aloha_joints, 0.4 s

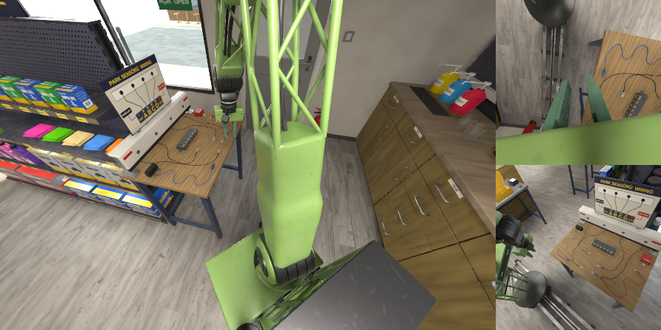R joints 10 15 131 6 40 5, 548 -70 1172, -9 9 -99, 35 94 5, 27. Torso joints 734. Base. Camera 7 156 1652, 56 -33 -76, -51 -86 0
[0.177, 0.262, 2.292, 0.109, 0.691, 0.088, 0.26, 0.734, 0.000, 0.000, 0.000]

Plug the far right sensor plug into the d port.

[0.207, 0.411, 2.188, 0.195, 0.629, 0.097, 0.26, 0.734, 0.000, 0.000, 0.000]
